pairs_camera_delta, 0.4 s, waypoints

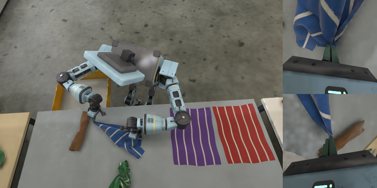R -365 197 1192, -26 74 62, -31 55 -78, 2. L -27 309 1138, 15 58 80, 35 -79 51, 2. Base. Camera 2000, -5 -45 -89

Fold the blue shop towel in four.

R: position x=-7 y=-15 z=+23 rotation rx=+1.3 ry=-2.1 rz=+2.1 grip=-2 | L: position x=-9 y=-13 z=+28 rotation rx=+0.3 ry=+2.9 rz=-1.9 grip=-1 | base forward=+0 left=-1 turn_left=+0.0
